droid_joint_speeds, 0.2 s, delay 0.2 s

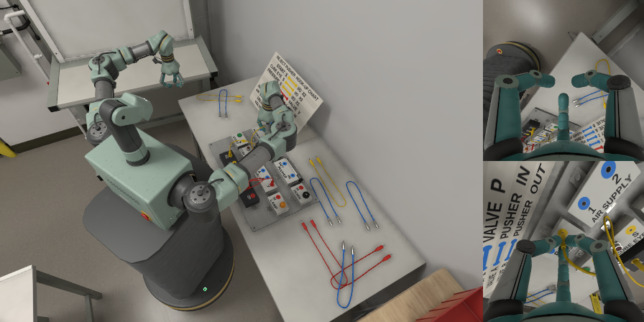R joints 91 16 -99 62 -117 103 40, 611 -114 73, -4 -3 -100, -89 45 2, 6, tips 0 -12 146, 10 6 145, -9 5 144. L joints 98 56 -91 82 -125 117 24, 536 405 160, 0 0 -100, 80 60 0, 29, tips 0 22 133, 20 -11 132, -19 -11 133. Torso joints 330. Base. Camera -170 -502 1044, 47 32 -82, 57 -82 0

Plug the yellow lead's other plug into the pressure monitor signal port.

[-0.01, 0.00, 0.00, 0.01, 0.00, -0.01, 0.01, 0.92, 0.000, 0.019, -0.017, -0.023, -0.017, -0.027, 0.019, -0.009, -0.022, 0.00, 0.00, 0.00, -0.01, 0.00, 0.00, 0.00, 0.80, 0.000, 0.000, 0.000, 0.000, 0.000, 0.000, 0.000, 0.000, 0.000, 0.000, 0.000, 0.000, 0.00]
